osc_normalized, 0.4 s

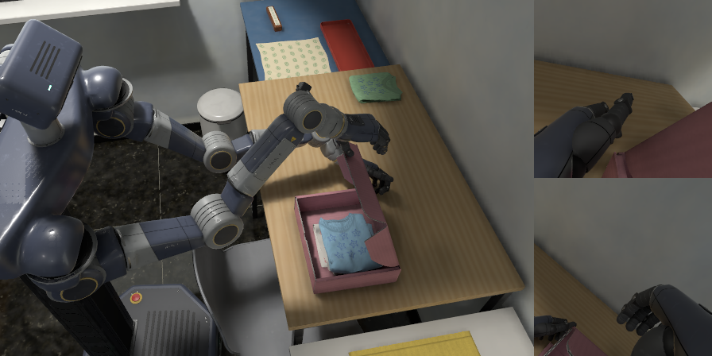R 682 106 1181, 23 7 -97, 94 26 24, 44, tips 15 17 124, 21 76 125, 4 76 126, -12 77 122, -27 79 109. L 756 161 907, 15 -81 -57, -98 -20 3, 0, tips 64 -95 80, 23 -81 105, 4 -84 111, -14 -78 105, -31 -68 91. Base. Camera 445 -641 1996, 1 63 -78, 100 -3 -1

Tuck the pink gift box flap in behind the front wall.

[-0.184, -0.024, -0.104, 0.030, -0.120, -0.002, 0.08, 0.000, 0.000, 0.000, 0.000, 0.000, 0.000, 0.000, 0.000, 0.000, 0.000, 0.000, 0.000, 0.000, 0.000, 0.000, -0.005, -0.002, 0.003, 0.000, 0.000, 0.000, 1.00, 0.000, 0.000, 0.000, 0.000, 0.000, 0.000, 0.000, 0.000, 0.000, 0.000, 0.000, 0.000, 0.000, 0.000, 0.000, 0.000, 0.000, 0.000]
